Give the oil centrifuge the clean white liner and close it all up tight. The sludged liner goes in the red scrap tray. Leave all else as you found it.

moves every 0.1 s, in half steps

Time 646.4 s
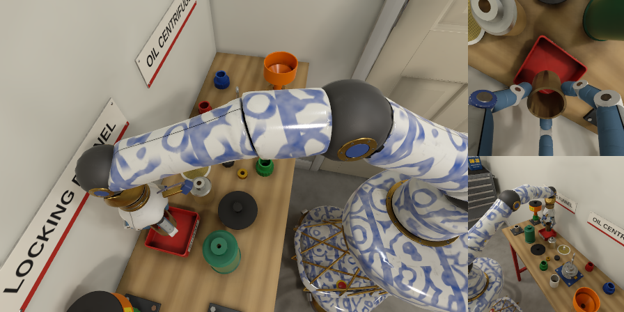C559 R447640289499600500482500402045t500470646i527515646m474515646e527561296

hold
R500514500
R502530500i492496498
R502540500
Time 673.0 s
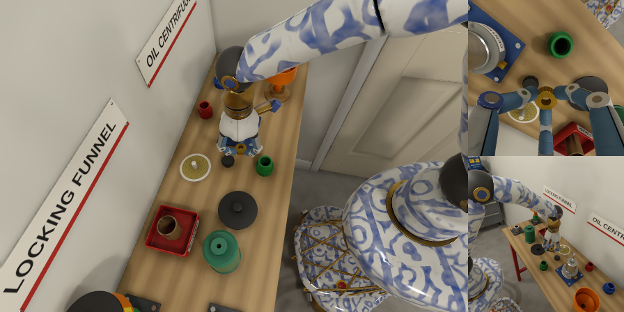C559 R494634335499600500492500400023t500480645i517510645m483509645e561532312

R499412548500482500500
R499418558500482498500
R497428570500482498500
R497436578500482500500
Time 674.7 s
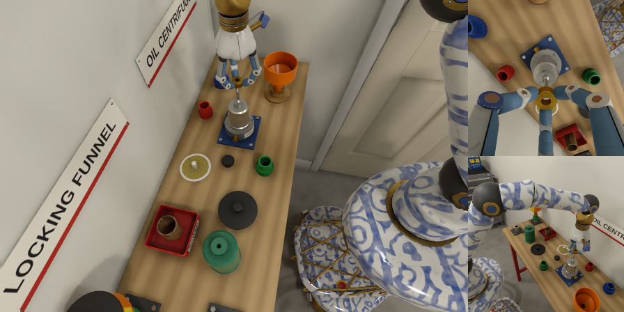C559 R493613370499600500523500403023t500480645i518509645m483509645e561537326

R500510500
R500510500
R500510498
R500510498
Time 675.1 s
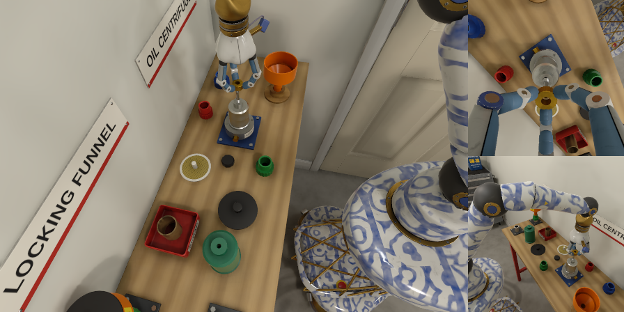C559 R493615370500600500523500403023t500480645i518509645m483509645e561537326

R500510500
R500510502
R500510500
R500510500
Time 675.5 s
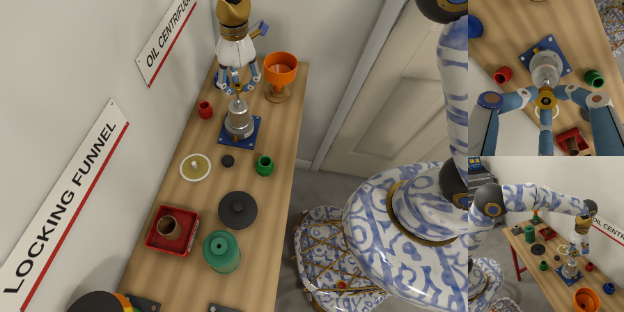C559 R493618370499600500523500403023t500480645i518509645m483509645e560538326

R500510500
R500510500
R500510500
R500510500
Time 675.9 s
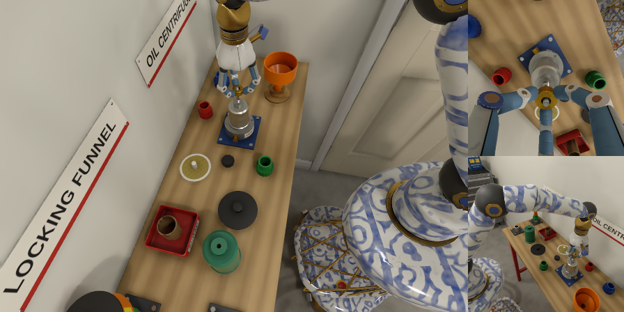C559 R493620370499600500523500403023t500480645i518509645m483509645e560538327

R500510500
R500510500
R500510500
R500512500
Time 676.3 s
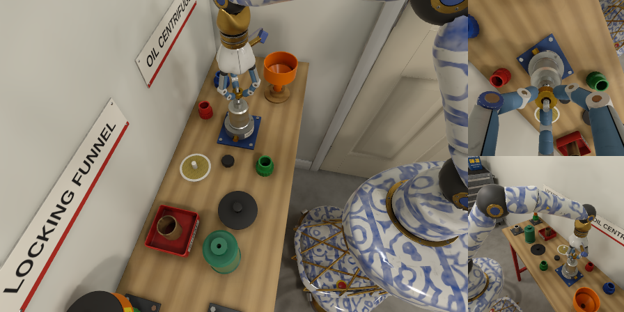C559 R493623370499600500523500403023t500480645i518509645m483509645e559539327

R500510500
R500510500i480488488m518489489
R500510500
R500510500
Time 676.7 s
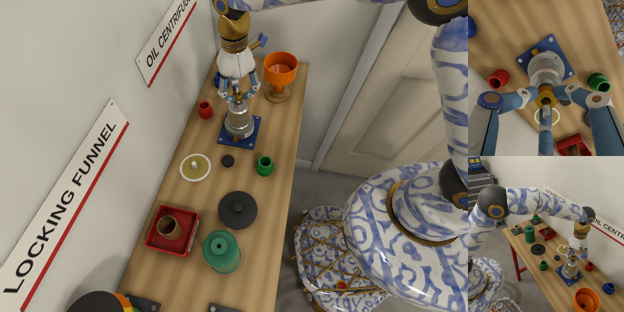C559 R493625370500600500523500403023t500480645i518509645m483509645e559539328

R500510500
R500510498
R500510498
R500512500
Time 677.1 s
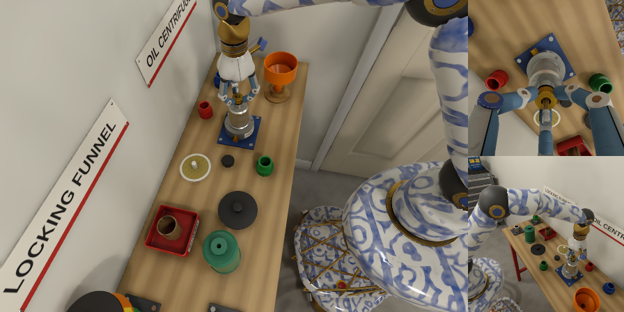C559 R493627369499600500523500403023t500480645i517509645m483509644e559540328

R502510502
R502514502
R500500500
R500498500
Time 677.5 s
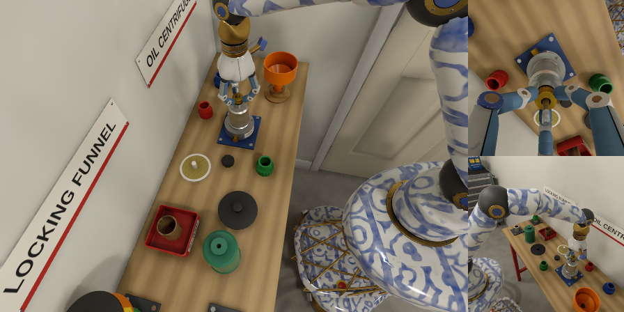C559 R493627369499600500523500403023t500481644i517510645m483509644e559540328

hold
hold
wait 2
R502502502500544500500
R502502502500590500500
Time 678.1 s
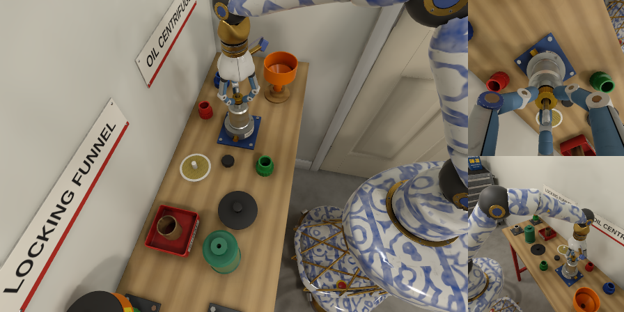C559 R493627369499600500510500401023t500481644i517510645m483509644e558540327

R502502502500608500500
R502502500500608500500
R500502500500608500500
R500502500500610500500
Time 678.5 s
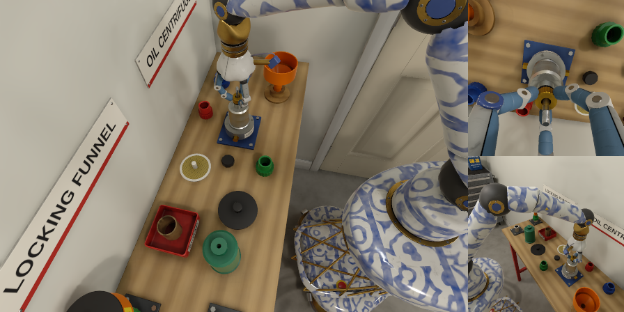C559 R493628370499600500444500417023t500481644i517510645m483509644e556539324

R502502500500610500500
R502502500500610500500
R500502500500610500500
R500502500500610500500
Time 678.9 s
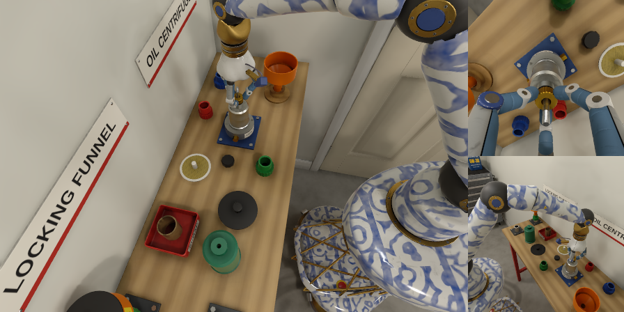C559 R493628370500600500400500494023t500481644i517510645m483509644e553540320

R500502500500610500500
R500502500500610500500
R500502500500608502500
R500502500500608502500
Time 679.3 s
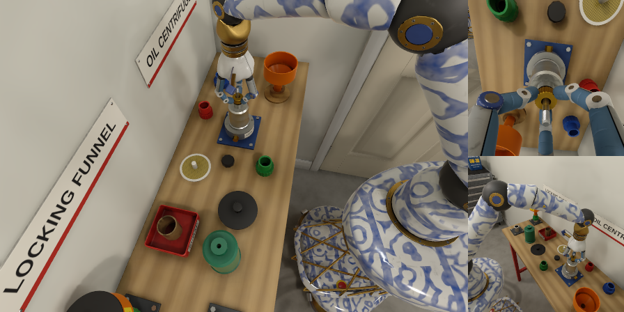C559 R493628370499600500427499568023t500481645i517509645m483509644e550541317

R500502500500610500500
R500502500500610500500
R500502500500610500500
R500502500500610500500
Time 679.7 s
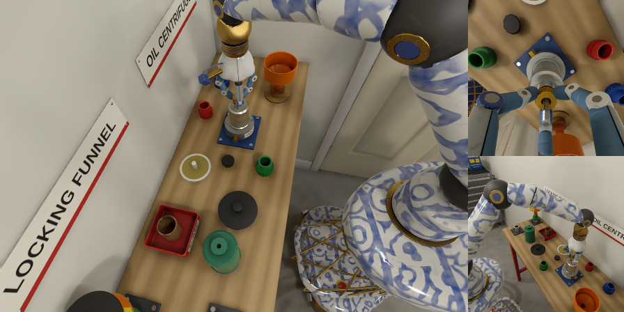C559 R493628370499600500499500600023t500481644i517509645m483509644e547542313

R500502500500608500500e478512478
R500502500500610500500
R500500500500610500500
R500500500500610500500
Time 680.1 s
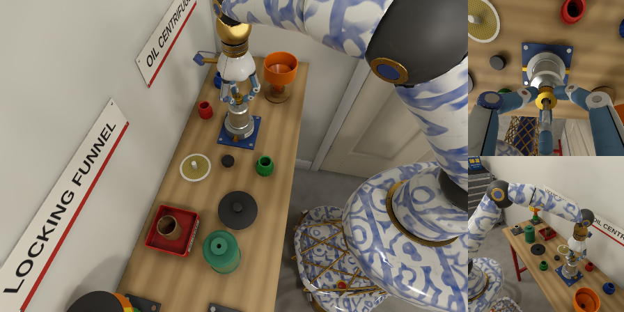C559 R493628370499600500572501569023t500480645i517509645m483509644e543544309

R500502500500608500500
R500500500500608500500
R500500500500608500500
R498500500500608500500
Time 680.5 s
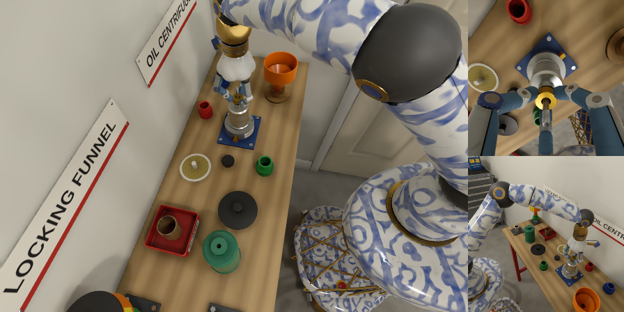C559 R493628370499600500600501495023t500480645i517509645m483509644e539547305

R498500500500608500500
R500500500500604500500t500512494i485490492m514492493
R500502500500578500500t500504498i495496498m505497498
R500500500498550500500t500499500i501500500m499500500
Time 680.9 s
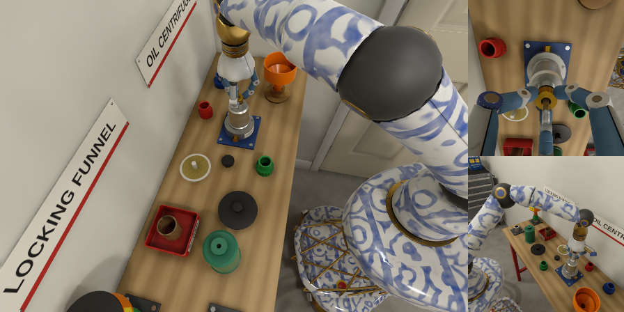C559 R493628370499600500572501430024t500480645i518509645m483510645e536550302

R500500500498526500500t500499500i501501500m499500500
R500502500500504500500t500499500i501501500m498501500
R500502500500456500500t500498500i501501500m498501500
R500500500500412500500t500497500i501501500m498501500e510490510
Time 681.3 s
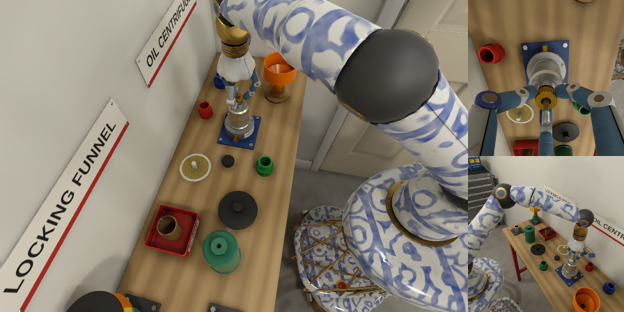C559 R493628370499600499573500432029t500478645i520511645m481511645e536550302

R500500502502392500500i501501500
R500500500502390500500t500499500
R500500500500390500500t500499500i502501500m499501500
R500500500500388500500t500498501i503502501m497501501
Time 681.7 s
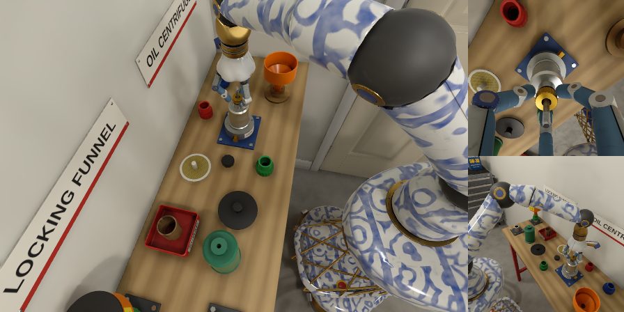C559 R493628370499600500600501506032t500476645i521512645m479512645e539547305

R500500500500388500500t500497501i503502501m497502501
R502498500500390500500t500497501m497502501
R502500500500390500500t500498501
R500500500500390500500
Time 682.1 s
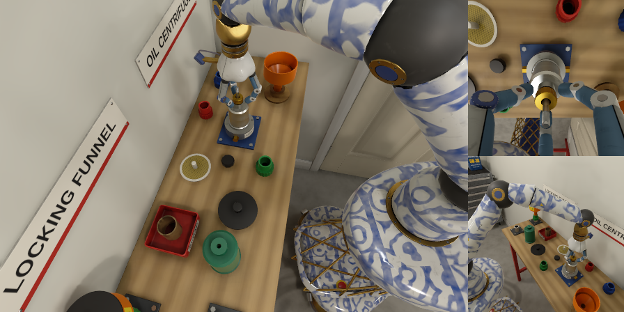C559 R493628370500600500562500578039t500472646i524513646m476514646e544544310

R500500500500390500500i501501500
R500498500500388500500
R502500500500388500500
R500500502500390500500
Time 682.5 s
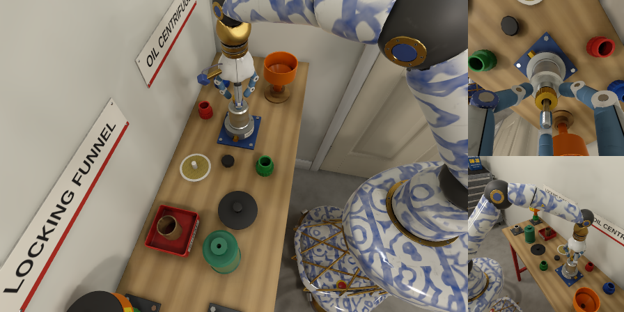C559 R493628369500600500483500599040t500472647i525514646m476514646e547542314

R500500502500390500500
R500500500500390500500
R502500500498390500500
R500500500498388500500
